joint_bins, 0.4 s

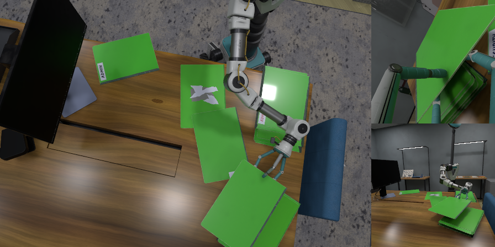R joints 69 30 -84 66 -6 -94 -72, 824 -435 116, 49 -85 -20, -11 18 -98, 62, tips 0 22 183, 35 29 200, -34 29 200. Torso joints 258. Base. Camera 734 -797 1418, -22 11 -97, 41 91 1

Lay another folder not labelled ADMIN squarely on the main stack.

128 128 128 128 128 128 128 91 128 128 128 128 128 128 128 128 128 128 169 128 137
